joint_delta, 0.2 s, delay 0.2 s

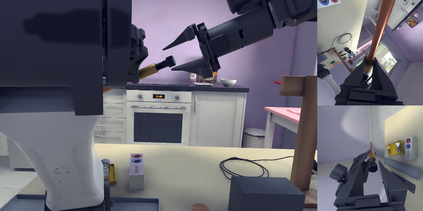R joints 63 6 92 16 78 -109, 305 172 304, 22 89 -40, 13 -43 -89, 46. L joints -15 -40 122 51 38 -91, 320 259 258, 65 -64 -41, 64 16 75, 21. Camera -198 197 288, 98 0 -19, 1 -100 3

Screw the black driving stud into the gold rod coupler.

R500500505500504496467 L499500500497501500490
